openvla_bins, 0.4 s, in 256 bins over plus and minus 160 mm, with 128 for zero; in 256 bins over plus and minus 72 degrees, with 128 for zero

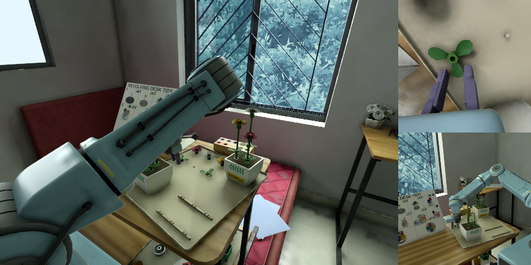R -87 116 822, 14 86 48, 59 32 -74, 26. Camera 1232, 0 -92 -40

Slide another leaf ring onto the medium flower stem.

128 128 128 128 128 128 55
